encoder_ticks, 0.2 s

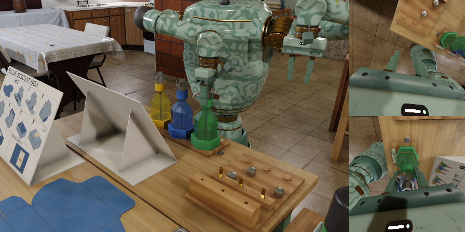R joints 113 -5 -100 84 132 -96 25, 433 101 191, 0 1 -100, 100 1 0, 40. L joints 153 77 -122 119 153 -127 85, 390 379 307, 1 0 -100, 0 -100 0, 39. Torso joints 263. Base. Camera 1355 536 590, -77 -48 -42, -53 85 1
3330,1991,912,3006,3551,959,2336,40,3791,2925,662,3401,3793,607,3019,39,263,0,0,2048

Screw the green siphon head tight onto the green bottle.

3329,1991,913,3004,3551,958,2329,31,3791,2925,662,3401,3792,608,3019,39,263,0,0,2048
